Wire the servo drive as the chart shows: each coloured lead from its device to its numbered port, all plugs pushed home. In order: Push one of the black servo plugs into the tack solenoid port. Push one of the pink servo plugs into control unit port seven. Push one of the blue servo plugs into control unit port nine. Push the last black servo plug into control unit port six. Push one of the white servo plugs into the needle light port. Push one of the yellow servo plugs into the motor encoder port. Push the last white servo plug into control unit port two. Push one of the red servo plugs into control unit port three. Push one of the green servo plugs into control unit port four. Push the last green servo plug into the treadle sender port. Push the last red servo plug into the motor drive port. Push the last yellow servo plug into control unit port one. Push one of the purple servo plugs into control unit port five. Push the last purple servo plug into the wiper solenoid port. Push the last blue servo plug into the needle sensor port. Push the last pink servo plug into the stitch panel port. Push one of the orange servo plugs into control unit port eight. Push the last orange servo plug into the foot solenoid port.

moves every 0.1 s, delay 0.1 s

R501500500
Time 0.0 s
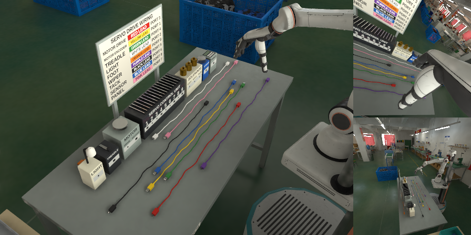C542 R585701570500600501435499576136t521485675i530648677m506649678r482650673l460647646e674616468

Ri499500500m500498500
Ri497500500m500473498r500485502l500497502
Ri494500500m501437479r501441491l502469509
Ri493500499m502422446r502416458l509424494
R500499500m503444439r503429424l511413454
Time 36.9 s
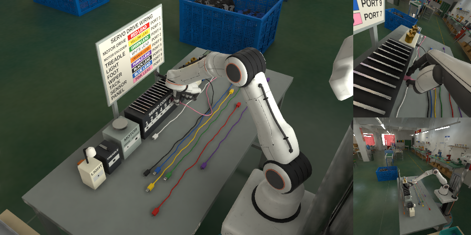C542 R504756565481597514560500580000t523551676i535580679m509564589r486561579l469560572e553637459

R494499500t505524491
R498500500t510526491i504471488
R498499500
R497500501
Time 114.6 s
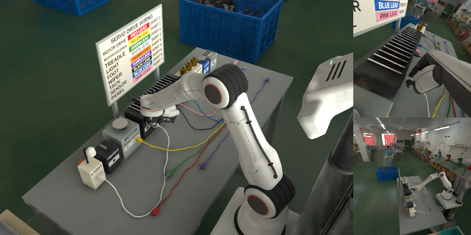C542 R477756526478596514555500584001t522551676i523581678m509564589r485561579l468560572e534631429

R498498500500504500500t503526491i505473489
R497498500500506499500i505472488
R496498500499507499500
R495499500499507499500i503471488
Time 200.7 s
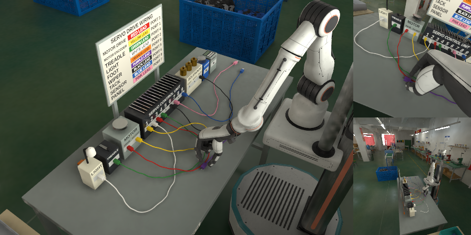C542 R530767476486596477417501556010t522544676i522588678m509562605r486557593l470556584e620621507

R500507501
R501505501i499501500
hold
hold
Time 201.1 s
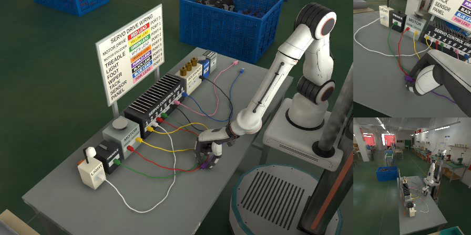C542 R530769476486596477417501555011t521544676i522589678m509562606r486557593l470556584e618622507

R502501501t501502500i500499500
R502500501t500504500i500497500
hold
R501501500t500504500i500496500
Rt500503500i500496500
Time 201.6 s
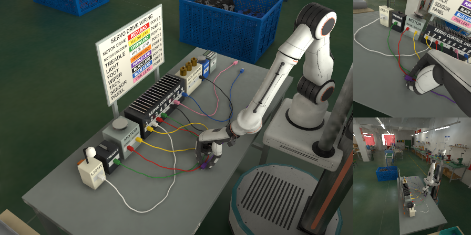C542 R530769476486596477417501555006t521547676i522586678m509562606r486557593l470556584e618622507

Rt500504500i500496500
Ri501495500
Rt500499500i501495500
Rt500505498i501494498m500500499
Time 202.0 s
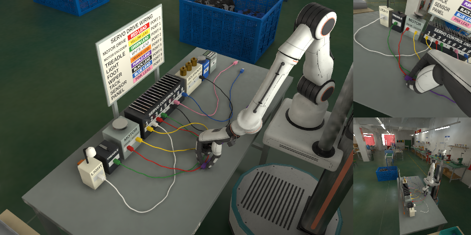C542 R530769476486596477417501555003t521549677i522584679m509562606r486557593l470556584e618622507

R502501500t501514496i502486495m500500496r500501496l500500497
R502498500t502523493i503480492m500499495r500500496l501500496
R501490501500500500500t502523493i503479492m500500495r500500496
R500482501t502519494i503482494m500500495r500500496l501501496
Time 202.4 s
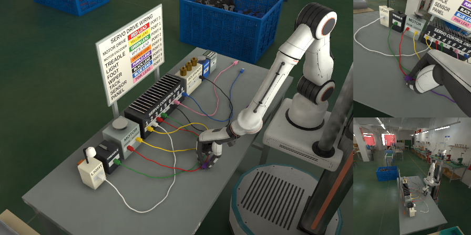C542 R531768476486596477417501555000t521551676i523582678m509562602r486557590l470556581e618622507

R501473501501500500500t501512497i502489497m500500495r500500496
R500467502501501500500t501510497i502490497m500500496r500501496l500501497
R499465505500503500500m500500496r499501496l500501497
R497467509500505500500t502513496i502487495m500500496r499501496l500501497
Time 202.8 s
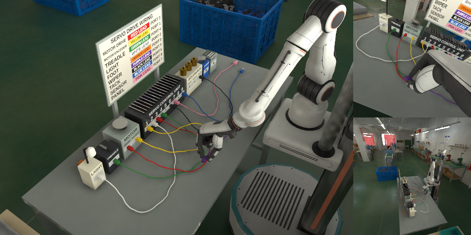C542 R530756476485596478417500556001t521550676i523582678m509562596r486558585l470557577e627619512

R492474518500510500500t502515496i502485495m500500496r499501496l500501497
R489484526500515499500t502517495i502483494m500500496r500501497l500501497
R487491530501518500500t503519494i503481494m500501497r500502498
R487494530502518500500t503521493i504479492m500501497r500502498
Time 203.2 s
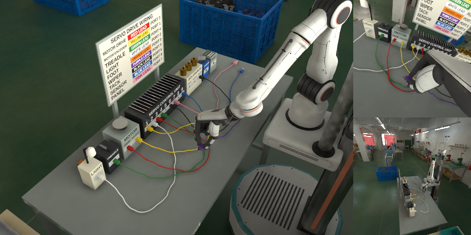C542 R526746485482596481429501570000t521551676i522582678m510562591r486559581l469559573e633617516

R488496529502518500500m500501498l500501499
R488496529501518500500r499502499
R488496529501518501500i502480492
R488496529502518501500
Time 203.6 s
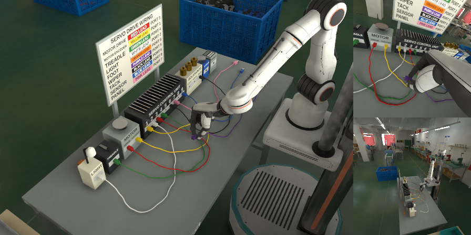C542 R520744498477597487450500586001t521551676i524582678m510564589r486561579l469560572e628618515

R488497529502519501500
R488497527501519500500
R488499527501518500500
R488501527501518500500
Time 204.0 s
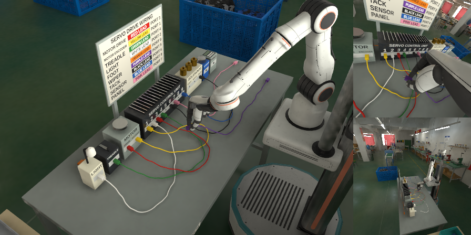C542 R515743510475597495475499597001t521551676i523582678m510564589r485561579l468560572e621620514

R488502527501518500500
R488503527501518500500
R489504526501518500500
R489503526501518500500
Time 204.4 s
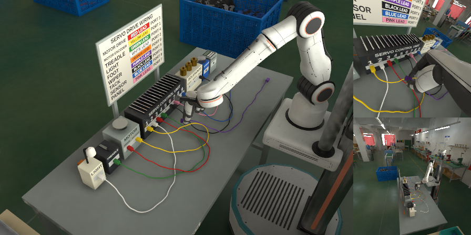C542 R508745523475597503506498600001t521551676i523582678m510564589r485561579l468560572e608625513

R489503525501518500500
R489503524500517501500
R489504525500518501500
R488504526500518501500
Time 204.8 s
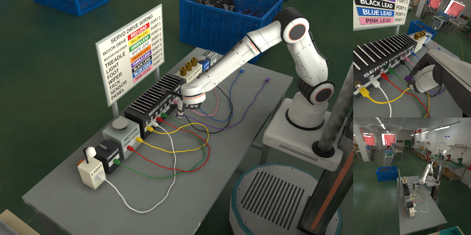C542 R504746533476597509529499596001t521551676i523582678m510564589r485561579l468560572e600629513

R485509527500517501500
R484514527499515502500
R485519522499511501500
R488518515500506501500
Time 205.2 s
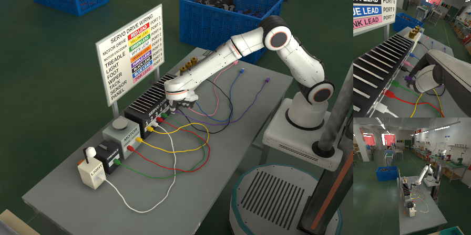C542 R496753546478597513553500585001t521551676i523582678m510564589r485561579l468560572e586640517

R494510507
R499502502
hold
Rt503515495i503486495r500500499
